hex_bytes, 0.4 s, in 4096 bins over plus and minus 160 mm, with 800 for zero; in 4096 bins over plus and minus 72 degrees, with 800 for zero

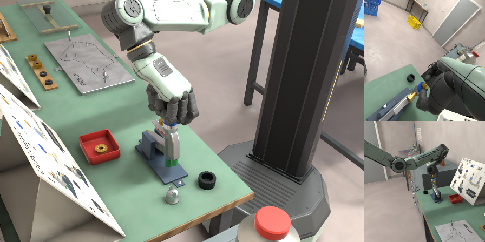R 3 579 782, 0 100 0, 80 0 -59, 14, tips 22 33 129, 23 80 130, 8 53 89, -13 48 80. Base. Camera 747, 3 60 80, 100 -5 0

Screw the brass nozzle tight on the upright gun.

7FE8018058007FE7FBEE57F88417FE80E7C080E800800800800800800800800800
